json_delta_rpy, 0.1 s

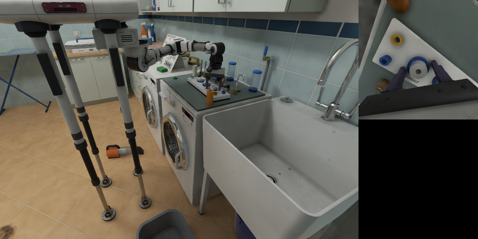R 645 -176 907, 0 0 -100, -75 66 0, 67. Base. Camera 78 -1023 1307, 31 78 -53, 93 -38 -1

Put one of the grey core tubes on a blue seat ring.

{"arm": {"position": {"x": 0.0, "y": 0.0, "z": 5.5}}}
